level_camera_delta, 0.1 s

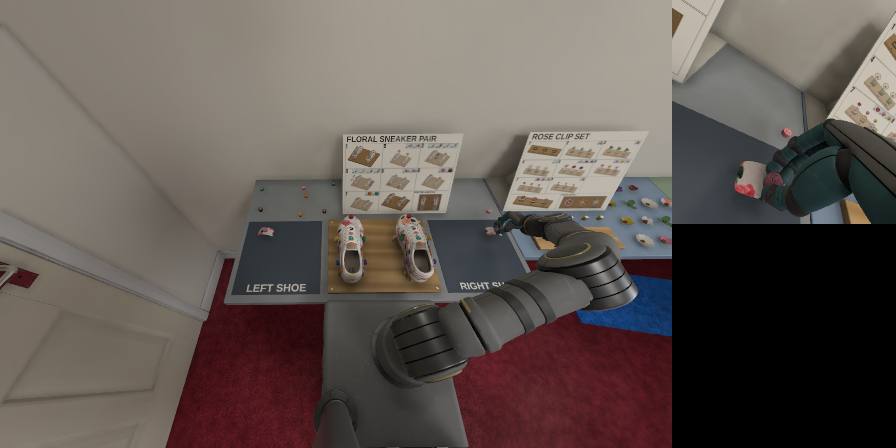R 583 677 435, -11 99 6, 35 -1 94, 10, tips 12 26 105, 21 48 106, 5 49 105. Base. Head 0 56. Camera 1536, 0 83 56, 100 0 0

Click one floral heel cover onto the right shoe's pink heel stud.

R499459469503532532490t502514495i498492497m500495497 B500500500
